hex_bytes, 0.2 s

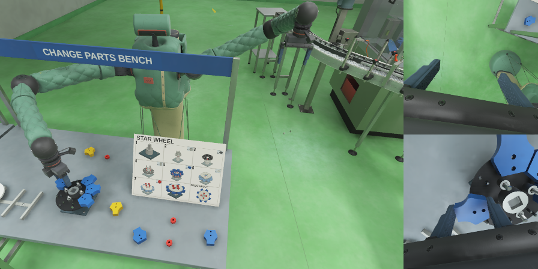R -600 869 656, 0 100 0, 86 0 -51, 57. L 442 456 1063, 0 100 0, -100 0 5, 110. Base. Camera 970, 2 66 75, 100 -3 0

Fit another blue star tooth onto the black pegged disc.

80380C83F80080080091E800800800800800800000800800800
